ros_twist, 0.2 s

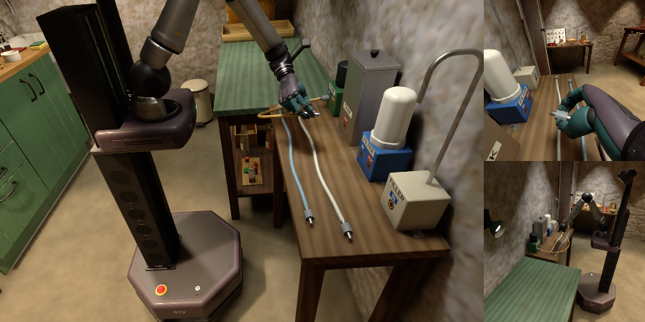R 529 7 949, 58 -29 -76, -37 -93 7, 14, tips 15 32 124, 23 61 125, 6 63 125, -10 42 56, -22 42 51. Base. Camera 333 -790 1402, -3 78 -62, 100 -2 -7

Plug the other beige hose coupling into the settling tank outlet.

twist: {linear: {x: 0.055, y: 0.135, z: -0.105}, angular: {x: 0.13, y: -0.03, z: 0.66}}
gripper: {position: 0.000}
thumb: {thumb_x: 0.000, thumb_y: 0.000, thumb_z: 0.000}
index: {index_x: 0.000, index_y: 0.000, index_z: 0.000}
middle: {middle_x: 0.000, middle_y: 0.000, middle_z: 0.000}
ring: {ring_x: 0.000, ring_y: 0.000, ring_z: 0.000}
little: {little_x: 0.000, little_y: 0.000, little_z: 0.000}
cmd_vel: {linear: {x: 0.000, y: 0.000}, angular: {z: 0.00}}
